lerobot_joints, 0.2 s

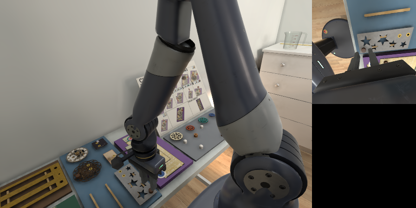R joints -23 30 123 0 26 102, 318 110 60, 0 0 -100, 98 19 0, 28. Torso joints 513. Base. Camera -15 310 537, 71 -54 -46, -63 -77 -7
{"j1.pos": -23.0, "j2.pos": 30.1, "j3.pos": 123.4, "j4.pos": 0.2, "j5.pos": 26.4, "j6.pos": 102.1, "grip.pos": 26, "t1.pos": 512.8, "forward.pos": 0.0, "left.pos": 0.0, "turn_left.pos": 0.0}

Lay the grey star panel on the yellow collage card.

{"j1.pos": -23.0, "j2.pos": 31.1, "j3.pos": 123.6, "j4.pos": 0.2, "j5.pos": 25.2, "j6.pos": 102.1, "grip.pos": 26, "t1.pos": 512.7, "forward.pos": 0.0, "left.pos": 0.0, "turn_left.pos": 0.0}
